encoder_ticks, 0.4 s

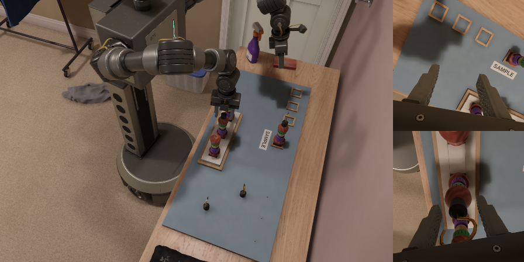R joints 124 7 -127 109 -49 22 -101, 479 -89 182, 0 0 -100, 94 34 -1, 51. L joints 129 18 -121 95 -72 23 6, 581 204 298, 19 9 -98, 42 -91 0, 55. Torso joints 749. Camera 825 -878 1236, -31 51 -81, 86 52 0
3459,2126,603,3292,1485,2303,900,51,3514,2258,670,3125,1231,2312,2119,55,749

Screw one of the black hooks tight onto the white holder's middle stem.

3471,2118,586,3295,1505,2305,342,51,3515,2258,670,3124,1230,2313,2118,55,748
